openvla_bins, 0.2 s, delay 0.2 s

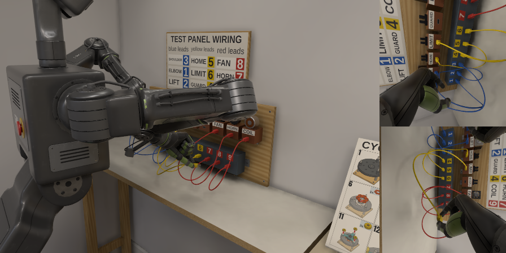R 5 121 998, 69 72 12, 13 -29 95, 4, tips 14 34 123, 16 61 125, 7 45 63, -10 43 56, -22 41 52. L -171 -20 1234, -37 53 76, -86 12 -50, 16, tips 15 -25 125, 15 -69 126, 6 -43 74, -10 -41 66, -21 -39 60. Base. Camera 509, 1 -96 -27

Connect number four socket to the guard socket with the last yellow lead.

130 105 143 129 99 121 0 129 130 127 128 126 128 128 128 128 128 128 128 128 128 128 128 128 128 128 128 128 42 128 128 128 128 128 128 128 128 128 128 128 128 128 128 128 128 128 128
